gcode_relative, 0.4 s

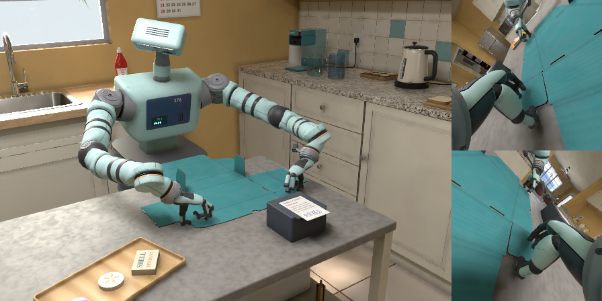R 684 -170 4, 6 16 -99, 34 92 17, 24, tips 12 13 91, 14 63 91, 5 37 63. L 688 168 4, 6 -16 -98, -33 93 -17, 24, tips 12 -13 92, 14 -63 91, 5 -36 63. Base. Camera 1636 -644 605, -81 48 -34, 52 85 -3

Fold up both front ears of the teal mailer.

T1 G91 G1 X-0.2 Y19.4 Z41.9 A0.4 B-0.1 C0.0 S21.1
T1 M100 (thumb) 0.1 1.4 0.4
T2 G91 G1 X-0.6 Y-19.3 Z40.9 A0.0 B-0.1 C-0.1 S20.3
T2 M100 (thumb) 0.8 -2.2 -0.1
